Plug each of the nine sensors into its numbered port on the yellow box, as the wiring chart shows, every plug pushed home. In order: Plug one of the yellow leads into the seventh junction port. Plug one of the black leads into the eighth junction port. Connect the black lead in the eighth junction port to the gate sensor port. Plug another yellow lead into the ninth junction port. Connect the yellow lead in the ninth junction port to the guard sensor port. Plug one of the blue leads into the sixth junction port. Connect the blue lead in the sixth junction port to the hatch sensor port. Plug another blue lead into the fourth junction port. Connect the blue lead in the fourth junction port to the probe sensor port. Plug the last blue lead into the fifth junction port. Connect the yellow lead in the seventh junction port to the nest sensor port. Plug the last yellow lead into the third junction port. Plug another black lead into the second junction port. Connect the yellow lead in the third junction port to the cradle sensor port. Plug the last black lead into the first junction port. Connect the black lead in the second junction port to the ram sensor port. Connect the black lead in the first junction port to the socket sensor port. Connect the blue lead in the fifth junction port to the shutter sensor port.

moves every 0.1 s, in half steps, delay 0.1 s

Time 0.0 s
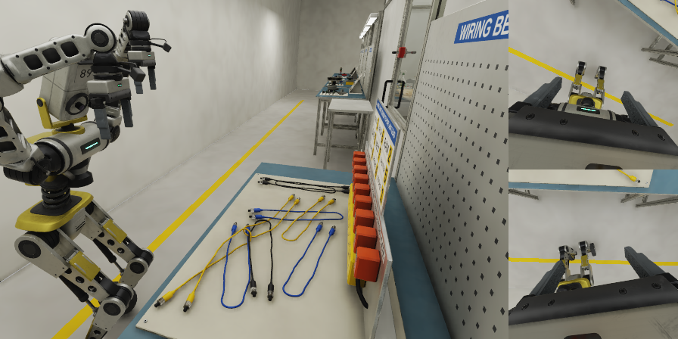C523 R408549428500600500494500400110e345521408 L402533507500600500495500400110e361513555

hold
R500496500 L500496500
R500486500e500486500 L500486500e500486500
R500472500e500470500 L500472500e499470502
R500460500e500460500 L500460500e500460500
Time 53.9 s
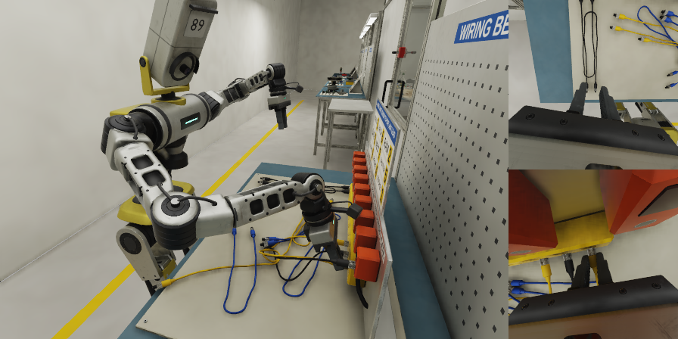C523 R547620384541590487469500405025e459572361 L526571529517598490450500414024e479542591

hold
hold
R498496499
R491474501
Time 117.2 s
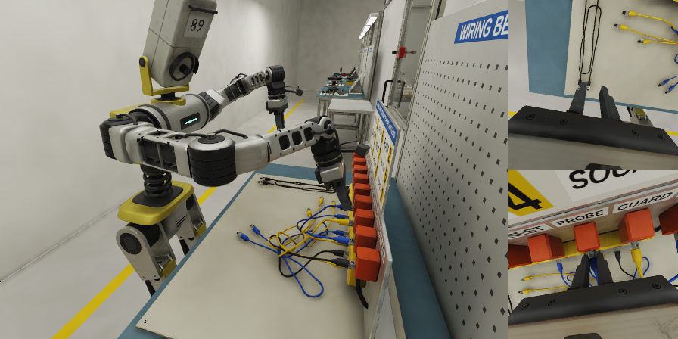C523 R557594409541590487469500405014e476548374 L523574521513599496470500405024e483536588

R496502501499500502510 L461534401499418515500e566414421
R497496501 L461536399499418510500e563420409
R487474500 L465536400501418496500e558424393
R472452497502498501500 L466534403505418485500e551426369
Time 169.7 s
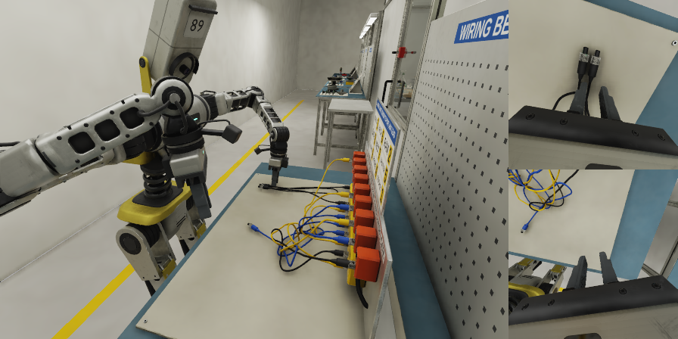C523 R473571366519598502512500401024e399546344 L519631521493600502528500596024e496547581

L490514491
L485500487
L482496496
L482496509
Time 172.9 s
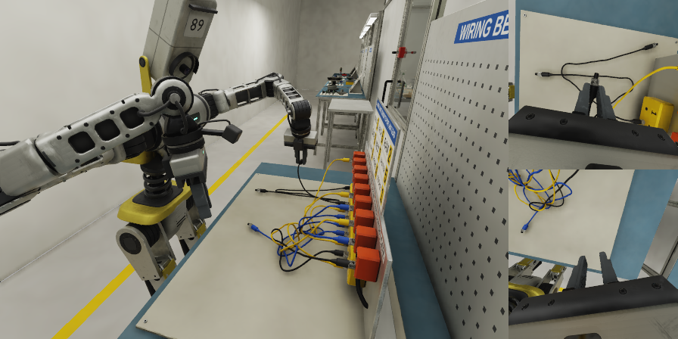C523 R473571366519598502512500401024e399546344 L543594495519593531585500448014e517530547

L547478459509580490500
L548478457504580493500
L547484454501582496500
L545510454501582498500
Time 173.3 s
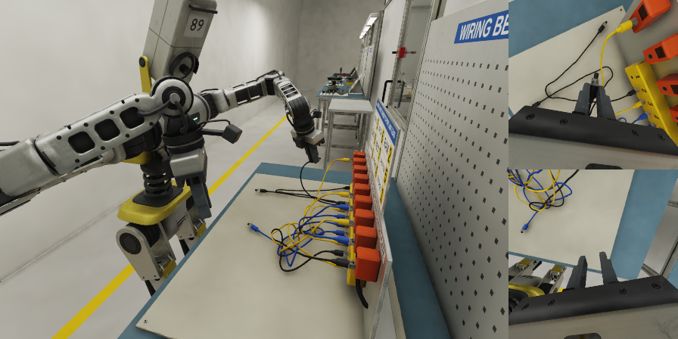C523 R473571366519598502512500401024e399546344 L552590487537591520547500412014e517528545

L543542453500580500500
L538578455500574500500e510540503
L534600461500568500500e511548497
L531598468500552500500e511548491
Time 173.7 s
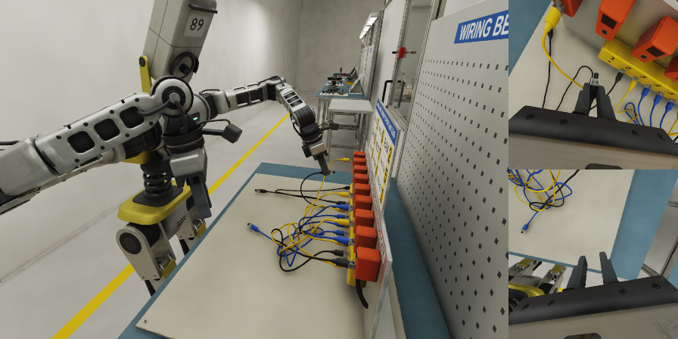C523 R473571366519598502512500401024e399546344 L562604476542591494486500401014e519536546

L531580474498536499500e509538484
L534560480498520499500e509530480
L534544486
L521524492
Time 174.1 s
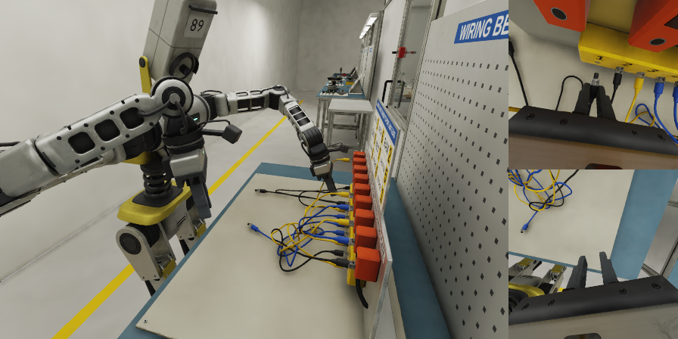C523 R473571366519598502512500401024e399546344 L569617472540591487469500405014e521542543

hold
hold
L499500502
hold
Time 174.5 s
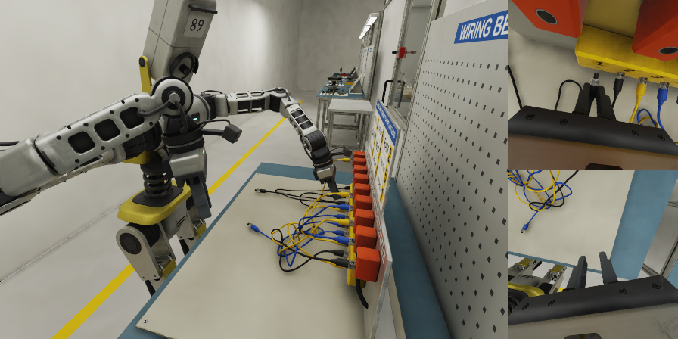C523 R473571366519598502512500401024e399546344 L570619471540591487469500405014e522544541

L507502498
L514500496
L516500495
L519500494
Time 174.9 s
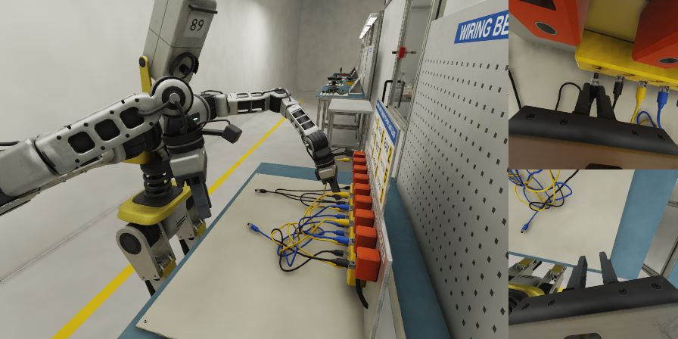C523 R473571366519598502512500401024e399546344 L572619471540591487469500405014e522545540

L519502494
L521498492
L519498494
L517498493
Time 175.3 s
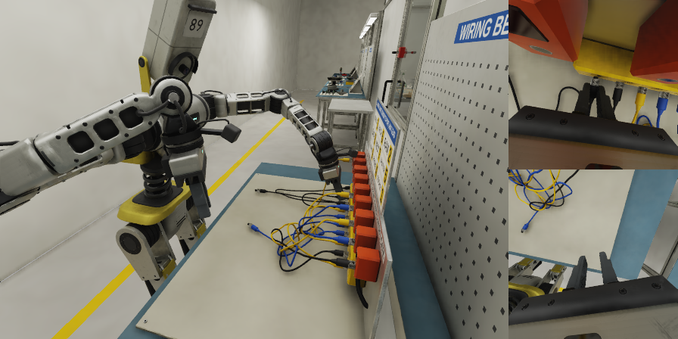C523 R472571366519598502512500401024e399546344 L575619470539591487469500405014e522545537

L512498495
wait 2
L515498494
L517498493
L519498494
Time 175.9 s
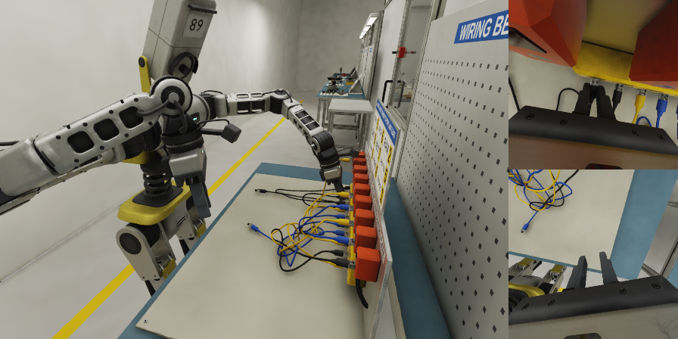C523 R472571366519598502512500401024e399546344 L575619470539591488469500405014e523546536

L520498492
hold
hold
L517498493497500495508
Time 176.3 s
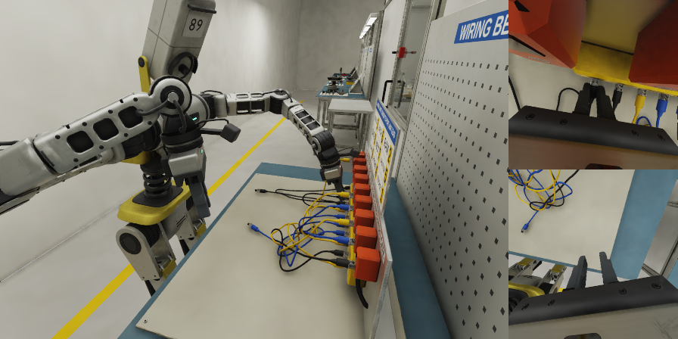C523 R472571366519598502512500401024e399546344 L575619470538592488469500405014e523546536

L515498494
hold
hold
hold
L505500497
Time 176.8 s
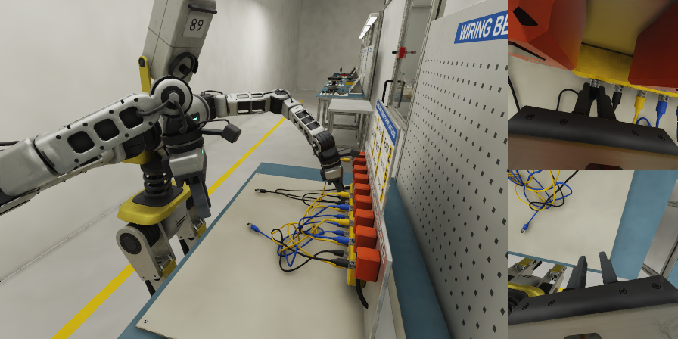C523 R472571366519598502512500401024e399546344 L576619470539591488469500405014e523546536

L498500499
hold
L496498499500500500514
L496498499500500500510
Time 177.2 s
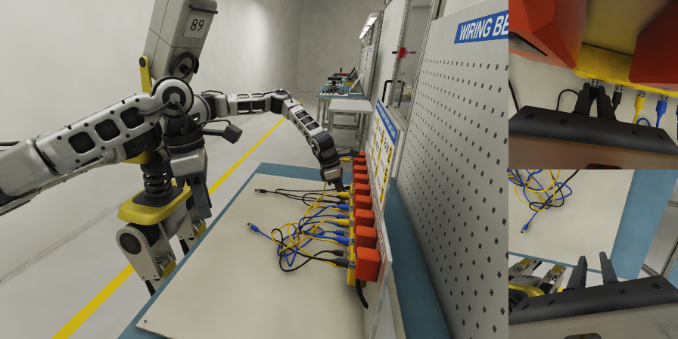C523 R473571366519598502512500401024e399546344 L576619470540591487469500405014e523545537

hold
hold
L499496502
L494476504
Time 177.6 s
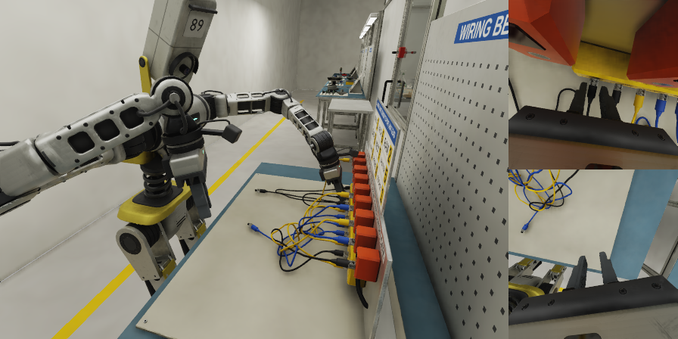C523 R473571366519598502512500401024e399546344 L575619469540591487469500405024e522545537

L489450507
L494424513
L504406520500498500500
L511398531500496500500
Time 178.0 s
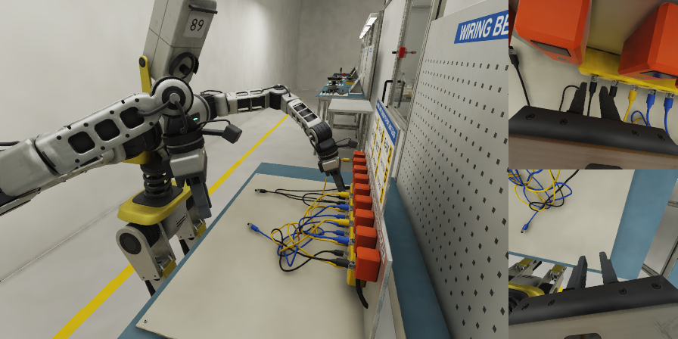C523 R473571366519598502512500401024e399546344 L574606472540591487470500405024e521538542

L514400542500492500500
L518430573500484500500
L524464600500478500500e476484555
L532488614501474503500
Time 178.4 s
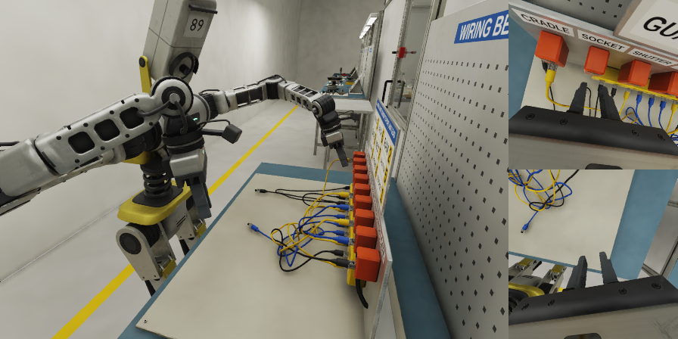C523 R472571365519598502512500401024e399546344 L577589481541590490476500403024e517533549

L540498610500472500500
L547518602500474500500
L552534591500476500500
L554534572502480501500
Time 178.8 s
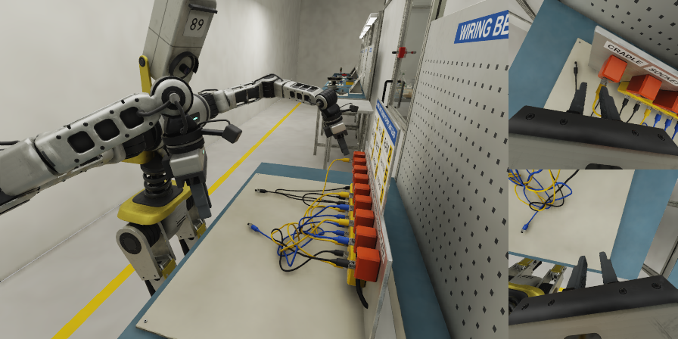C523 R472571366519598502512500401024e399546344 L586590507542591498497499400024e513535560

L548522552502484501500
L527508526501492498500
L508502507
hold
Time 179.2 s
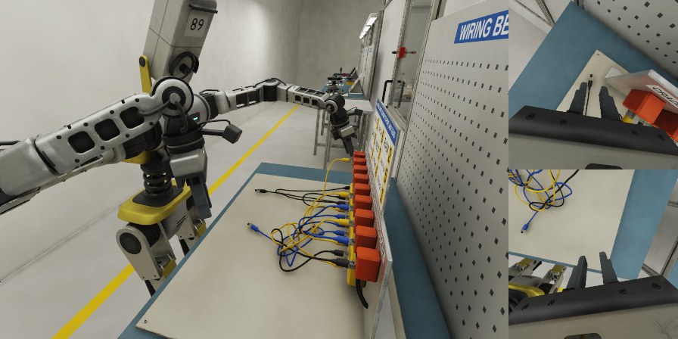C523 R473571366519598502512500401024e399546344 L594594516542591503507500400024e514537558

hold
L490528499
L477560501500502500500
L466586501
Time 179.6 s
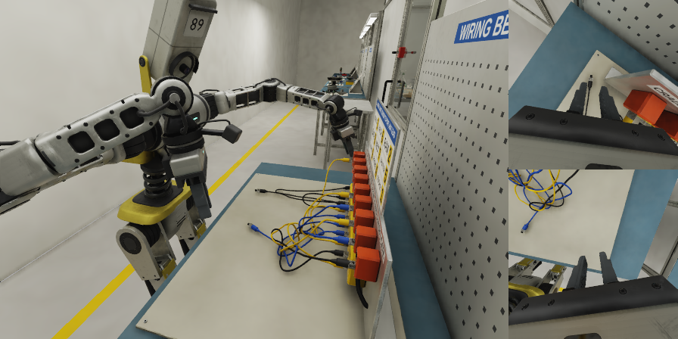C523 R473571366519598502512500401024e399546344 L593596516542591503507500400024e514538559

L466600500500502500500e496528511
L495604496500504500500e511532487
L530596493
L546576496
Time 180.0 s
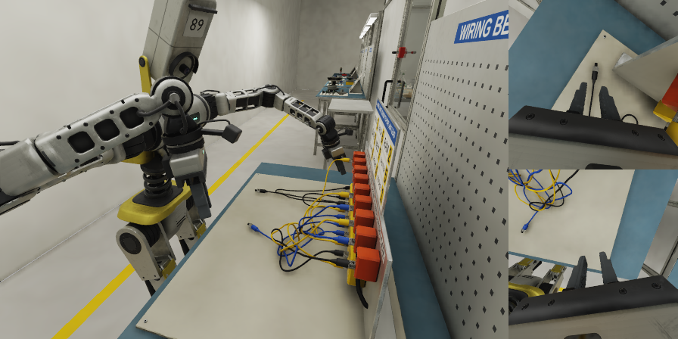C523 R472571366519598502512500401024e399546344 L590619516542591502504500400024e515547558

L542556499
L527540500
L510532501500500500476
L502518501
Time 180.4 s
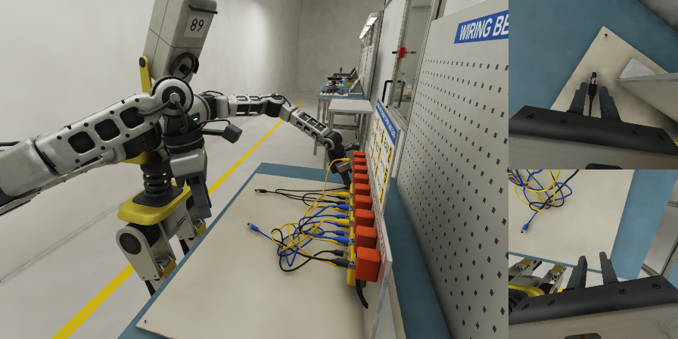C523 R473571366519598502512500401024e399546344 L597631516542591502504500400024e518552552

hold
hold
hold
hold
L495484503
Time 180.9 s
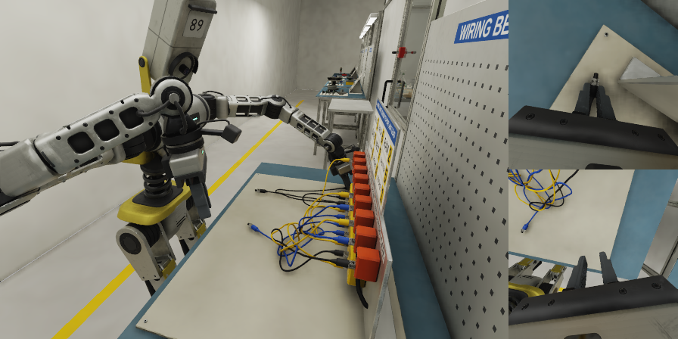C523 R472571366519598502512500401024e399546344 L597632516543590502504500400013e518553551

L489458503
L470426503
L448410504
L442400504
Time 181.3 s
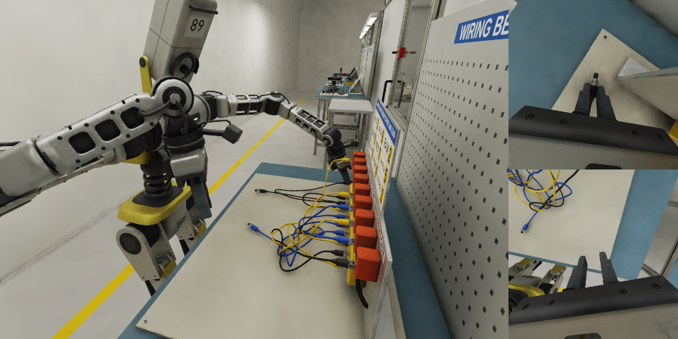C523 R473571366519598502512500401024e399546344 L592621516542591502504500400013e514546559

L447392502
L450388498e469454536
L450392492499502502500e472456529
L451416463499506502500
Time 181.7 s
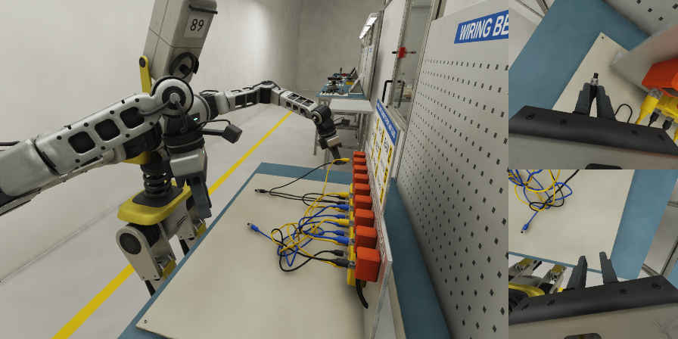C523 R473571366519598502512500401024e399546344 L581598516543590502504500400013e507537568

L455446431500510500500
L463474402502514501500
L466490386502518501500
L465498381500518500500
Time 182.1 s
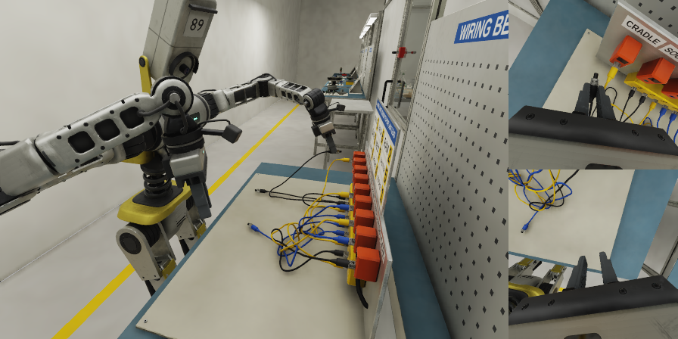C523 R473571366519598502512500401024e399546344 L573588503543590499497500400013e509533564

L465500381498518499500e532482428
L465500381497518501500e530482421
L468498380500518500500
L467500382500518500500
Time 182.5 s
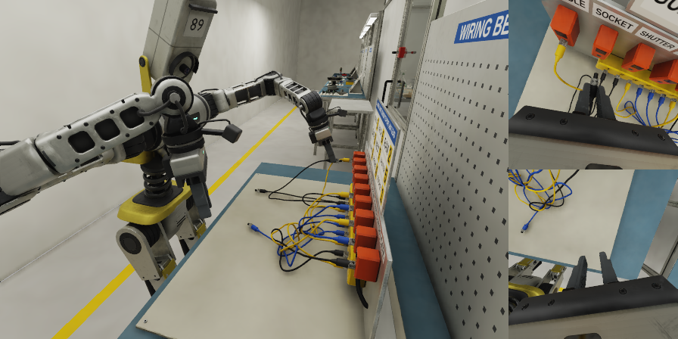C523 R473571366519598502512500401024e399546344 L564588474542591493482500402013e518529543

L468502384498516499500
L478506398498514499500
L493514418500512500500
L515526448
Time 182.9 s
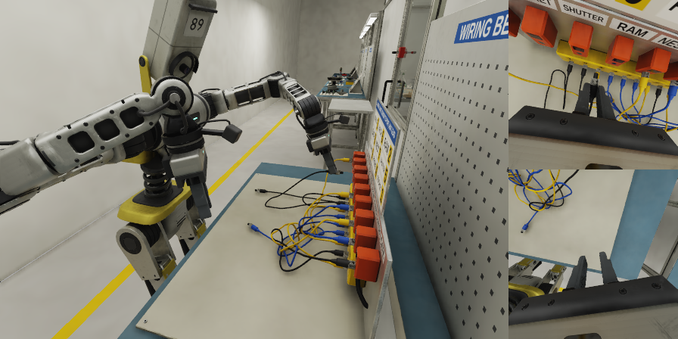C523 R472571366519598502512500401024e399546344 L559588453541591488472500404013e521529529

L528532473
L522522490498502499500
hold
hold
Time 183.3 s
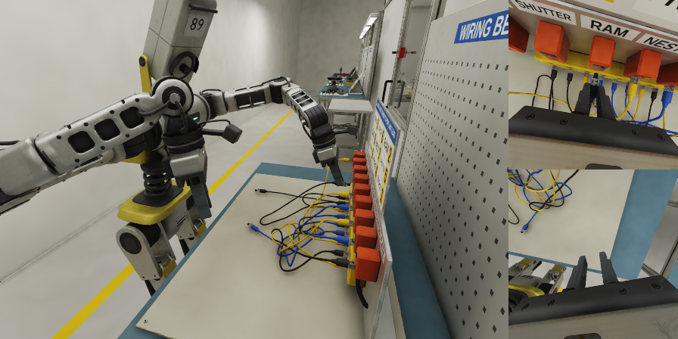C523 R473571366519598502512500401024e399546344 L563594445540591487469500405013e522533522

hold
L507498498
L514498496
L516500495
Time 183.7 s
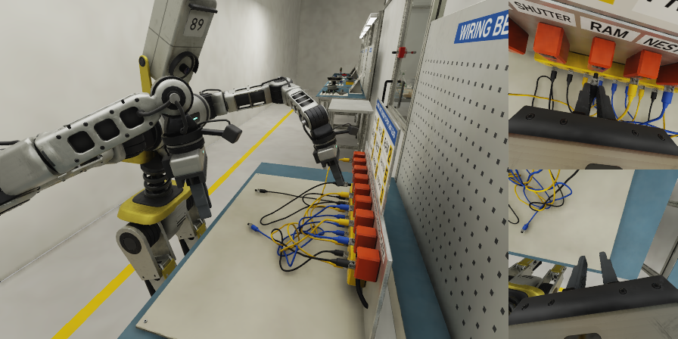C523 R473571366519598502512500401024e399546344 L564593445540590487469500405013e522533522

L517500493
L521500492
L526500490
L526500492
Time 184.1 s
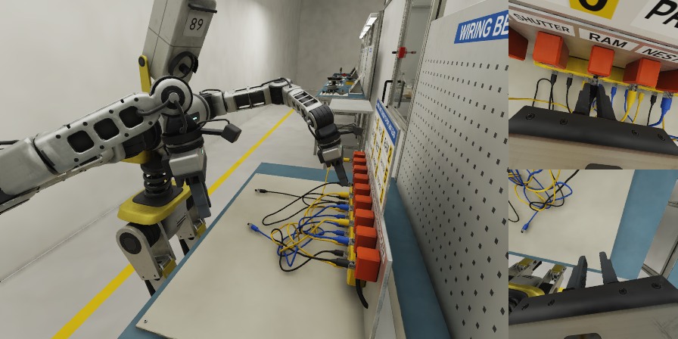C523 R472571366519598502512500401024e399546344 L567593445539591487469500405013e522534519

L520500492
hold
hold
L508500496
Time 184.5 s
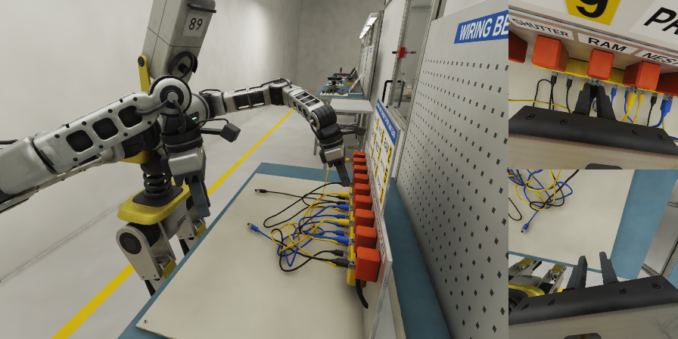C523 R472571366519598502512500401024e399546344 L567593445538592488469501405013e522534518

L498500499
hold
L496498499499500497514
L498498499500500500511
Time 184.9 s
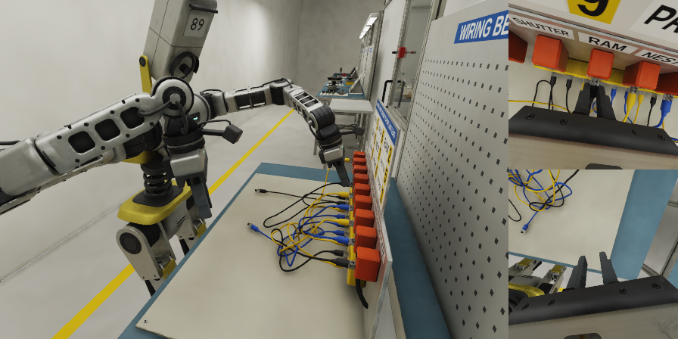C523 R473571366519598502512500401024e399546344 L567594445540591487469500405013e523534520

L498500499500500500500
hold
L497498501
L490474505500496500500
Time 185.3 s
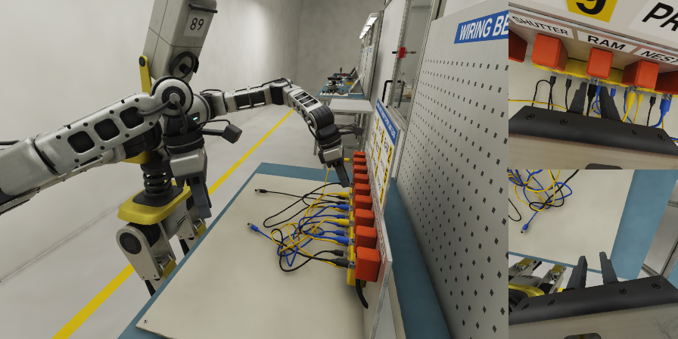C523 R473571366519598502512500401024e399546344 L567594444541590487469500405024e523534520

L481456513500488500500
L470466532500464500500e490462511
L462490553500440500500
L457504562501426504500
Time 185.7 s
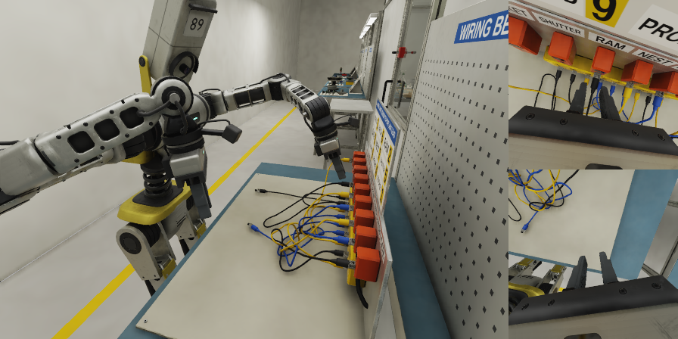C523 R472571366519598502512500401024e399546344 L562587449542590494487500401024e521527522

L454508565500420506500
L450510564499420510500
L448512563495420515500
L449516561491420516500
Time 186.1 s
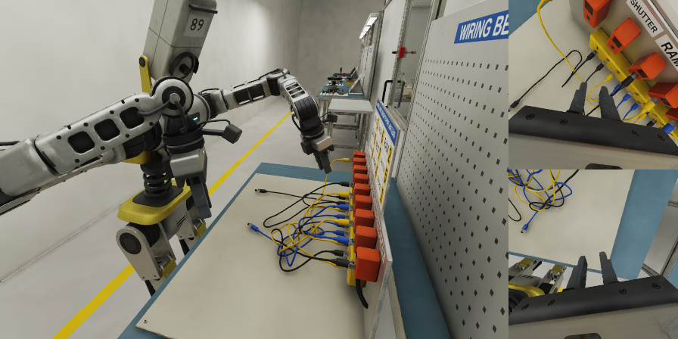C523 R473571366519598502512500401024e399546344 L551589463534593516544500410024e520526525

L447520559489422515500
L446524556487422513500
L448526555486420510500e495508555
L448528555487420506500
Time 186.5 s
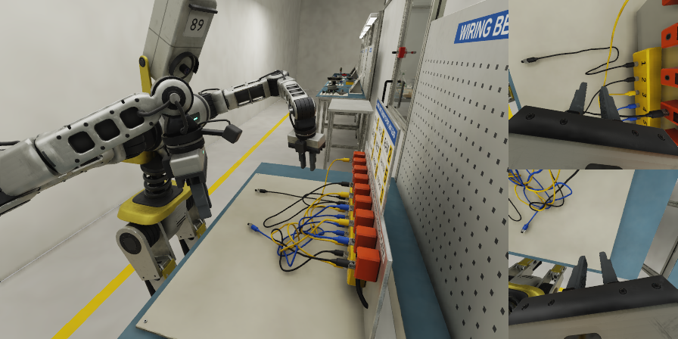C523 R473571366519598502512500401024e399546344 L540593475513597521587500450024e520528535

L450526555492420504500
L450524557497420501500
L450520557502420501500
L450518557508420502500
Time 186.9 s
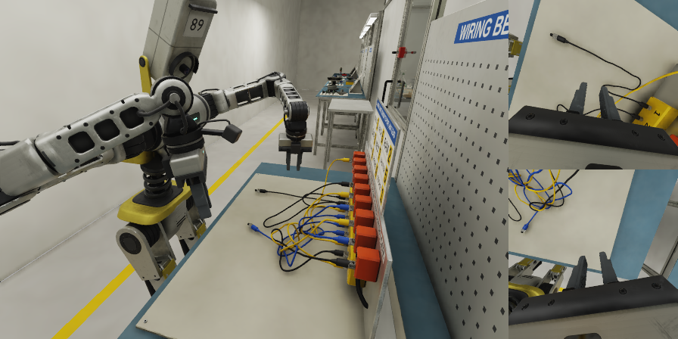C523 R473571366519598502512500401024e399546344 L530598486500598519600500500024e518530545

L450516557513420504500e485502539
L450516557516420509500e483502539
L448514555515420511500
L447514554513422513500
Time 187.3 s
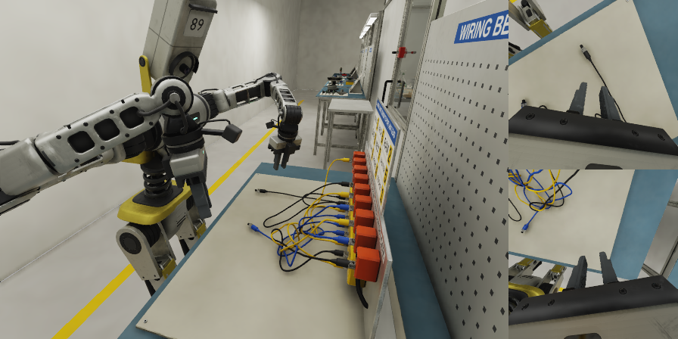C523 R473571366519598502512500401024e399546344 L518602500481596522578501563024e513532557

L450514551512424514500
L457512543508436513500
L467510531507452511500
L482504517504472506500
